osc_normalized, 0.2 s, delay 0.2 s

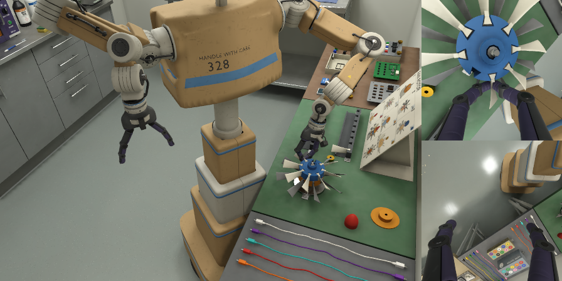R 272 -386 1167, 0 0 -100, 0 100 0, 126, tips 0 -74 146, 0 74 147. L 271 193 872, -3 -23 -97, -13 -96 23, 0, tips 0 8 145, 0 -7 146. Base. Camera 1056 -497 1809, -72 28 -63, 42 90 -8

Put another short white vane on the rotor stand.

[0.000, 0.000, 0.000, 0.000, 0.000, 0.000, -1.00, 0.000, 0.000, 0.000, 0.000, 0.000, 0.000, 0.000, 0.000, 0.000, 0.000, 0.000, 0.000, 0.86, 0.000, 0.034, 0.003, 0.000, -0.037, 0.003, 0.000, 0.000, 0.000]
